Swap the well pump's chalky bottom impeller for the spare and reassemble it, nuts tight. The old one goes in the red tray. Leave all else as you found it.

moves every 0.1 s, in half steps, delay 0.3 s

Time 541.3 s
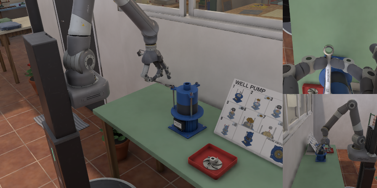C527 R504664605501600497572502570004t500483658i530595676m500510660r470595676e440521588

R484500476498478500500
R486498476500478500500
R489500479500480500500
R494500487500488500500
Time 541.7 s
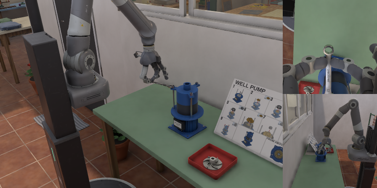C527 R501664601501600496561502579004t500483658i530595676m500510660r470595676e438520584

R499500494498496500500
hold
R502500500
R502500498500500500500
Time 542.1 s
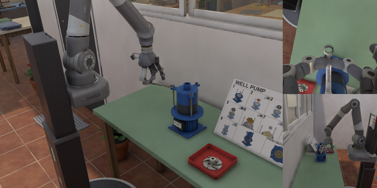C527 R500664598502600497553502585004t500483658i530595676m500510660r470595676e437519582

hold
R500500500m500493495
hold
R502500500502502498500
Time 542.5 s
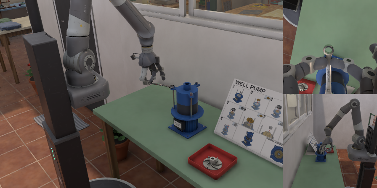C527 R500664598501600496553502585004t500483658i530595676m500510660r470595676e438519582

R506500499502504498500
R508498497
R510498499
R508500499
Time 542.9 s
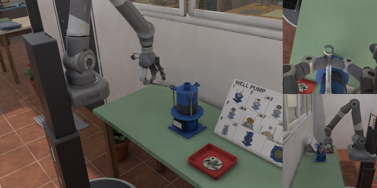C527 R501664598502600497554501584004t500483658i530595676m500511660r470595676e438519582

R509500505500506500500
R514498516500518500500
R520498523500526500500
R521500523500530500500
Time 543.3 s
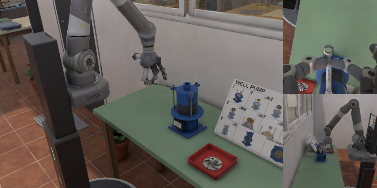C527 R502664598502600497556501583004t500483658i530595676m500511660r470595676e439520583

R521500523500530498500
R523500521500528498500
R525498521500528500500
R527500520500530500500
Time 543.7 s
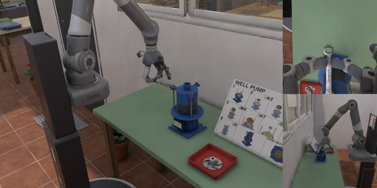C527 R506664604501600496572502569004t500483658i530595676m500511660r470595676e441522588

R529500518502530498500e510512531
R529500516502528498500
R528498514500528500500
R530498512500528500500
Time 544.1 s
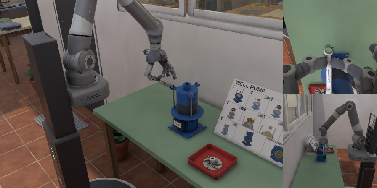C527 R512664608500600496586501552004t500483658i530595676m500511660r470595676e444524595

R532500512500528498500
R532500510500530498500
R531498508500528500500
R533498505500528500500
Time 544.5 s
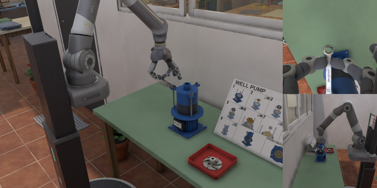C527 R518664611500600496595501532004t500483658i530595676m500511660r470595676e447527600

R535500505500528498500
R535500503500530498500
R526498500500522498500
R514498498500510500500
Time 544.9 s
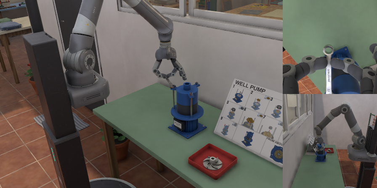C527 R525664613499600496599502511004t500483658i530595676m500511660r470595676e451531605

hold
hold
R502500498
R500500498500498498500
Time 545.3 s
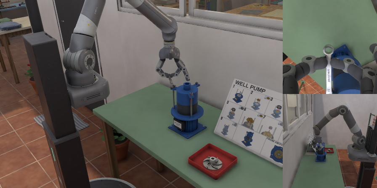C527 R528663613498600497600502500004t500483658i530595676m500511660r470595676e453532607

R493500497500492498500
R490500499498490500500
R488498502498492500500
R491500505500494500500
R491500509
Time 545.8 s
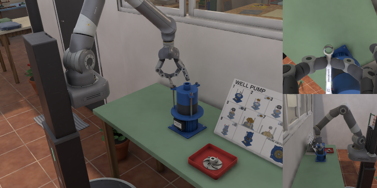C527 R526664613499600496600501505004t500483658i530595676m500511660r470595676e452532607

R492500513
R490498518
R492498515
hold
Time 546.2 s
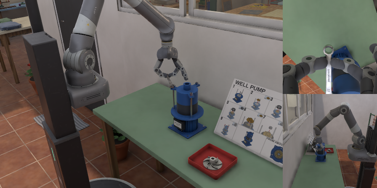C527 R525664615499600496600501507004t500483658i530595676m500511660r470595676e450531607

hold
hold
R500500500500498500500
R500496500
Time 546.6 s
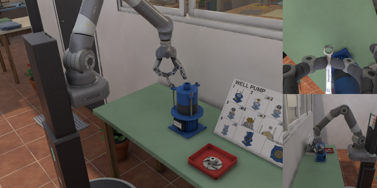C527 R524664617499600496600501507004t500483658i530595676m500511660r470595676e449531607

R498480500500502500500
R492468503500508500500
R474492516500524498500
R457530526499538496500
